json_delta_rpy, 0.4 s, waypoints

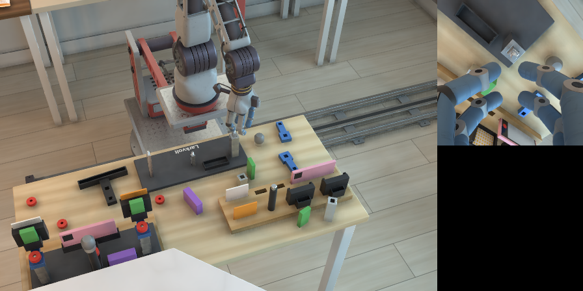R 651 35 166, 0 1 -100, -69 73 1, 17, tips 19 -17 147, 18 17 146, -18 16 147, -18 -17 147. Base. Camera 1684 -419 1311, -63 23 -74, 35 94 0

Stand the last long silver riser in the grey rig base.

{"arm": {"position": {"x": 128.3, "y": 64.5, "z": -6.3}, "rotation": {"roll": -0.3, "pitch": 0.2, "yaw": -22.8}, "thumb": {"thumb_x": 0.2, "thumb_y": -0.2, "thumb_z": 0.3}, "index": {"index_x": 0.0, "index_y": 0.6, "index_z": 0.7}, "middle": {"middle_x": 0.0, "middle_y": 0.1, "middle_z": 0.1}, "ring": {"ring_x": 0.0, "ring_y": -0.4, "ring_z": -0.1}}, "base": {"forward": -0.1, "left": 0.1, "turn_left": 0.0}}
